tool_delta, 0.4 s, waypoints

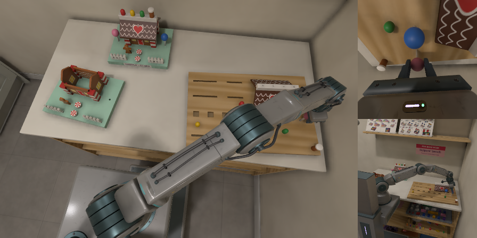R 535 722 273, 34 94 -2, 5 0 100, 34. Base. Camera 797, 0 94 34, 100 0 0

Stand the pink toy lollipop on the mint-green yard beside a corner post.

R497500492500500500466 B500500500
